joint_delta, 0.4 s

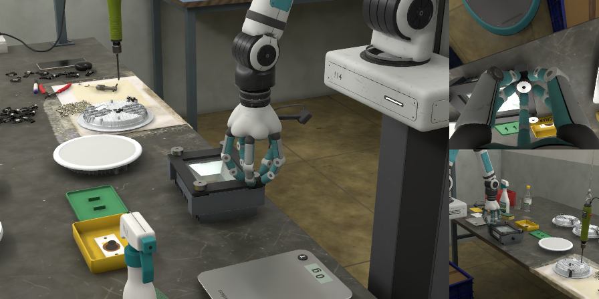R joints -3 20 137 0 22 -11, 408 19 90, 0 0 -100, 97 24 0, 34, tips 0 -25 147, 24 -8 146, 15 20 147, -15 20 146, -24 -8 147. Torso joints 677. Camera 1080 1187 716, -42 -82 -39, -89 46 0

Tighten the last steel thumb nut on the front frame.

R499500498497503017499i500500500m500500500r500500500l500500500
